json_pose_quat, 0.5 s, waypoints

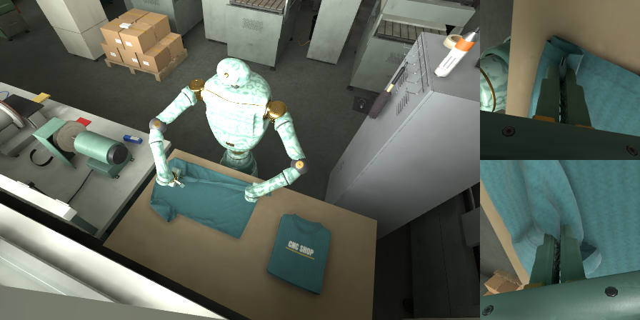R 430 -218 46, -56 0 -83, 83 -1 -56, 4. L 330 260 35, -57 -1 -82, 82 1 -57, 4. Base. Camera 992 391 1283, -55 -21 -81, -38 92 2
{"right": {"position": [0.430, -0.218, 0.046], "rotation": [0.209, -0.678, -0.673, 0.207], "gripper": 0.004}, "left": {"position": [0.330, 0.260, 0.035], "rotation": [0.209, -0.672, -0.679, 0.211], "gripper": 0.004}, "base": [0.000, 0.000, 0.000]}

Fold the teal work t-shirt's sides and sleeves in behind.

{"right": {"position": [0.433, -0.217, 0.032], "rotation": [0.218, -0.676, -0.670, 0.216], "gripper": 0.003}, "left": {"position": [0.330, 0.260, 0.029], "rotation": [0.218, -0.669, -0.676, 0.220], "gripper": 0.002}}
